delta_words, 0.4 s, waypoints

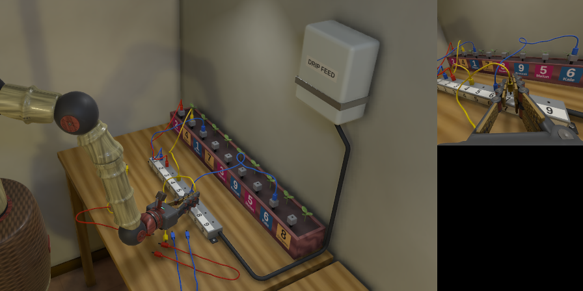R -55 1052 1245, 61 16 78, 79 -1 -61, 11. Base. Camera 1141, 2 56 83, 100 -3 0

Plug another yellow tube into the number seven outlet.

R right 12 down 6 away 12 tipaway 1 cw 1 tipright 1 close 11 B500500500
